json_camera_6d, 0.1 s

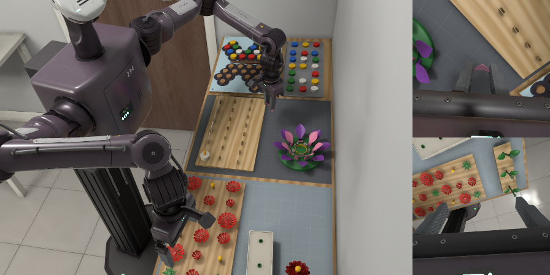R -58 233 908, 11 67 73, -40 70 -59, 110. L 248 -131 1556, 8 69 72, -46 -62 64, 26. Base. Camera 1191, -11 -67 -73
{"right": {"position": [-0.058, 0.233, 0.908], "rotation": [0.909, 0.231, -0.347, -0.403, 0.702, -0.588], "gripper": 0.110}, "left": {"position": [0.248, -0.131, 1.556], "rotation": [-0.885, 0.382, -0.266, -0.459, -0.618, 0.639], "gripper": 0.026}, "base": [0.000, 0.000, 0.000]}

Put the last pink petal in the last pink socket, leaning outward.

{"right": {"position": [-0.058, 0.233, 0.907], "rotation": [0.909, 0.230, -0.348, -0.402, 0.703, -0.587], "gripper": 0.110}, "left": {"position": [0.270, -0.114, 1.536], "rotation": [-0.998, 0.053, 0.045, -0.009, -0.734, 0.679], "gripper": 0.022}, "base": [0.000, 0.000, 0.000]}
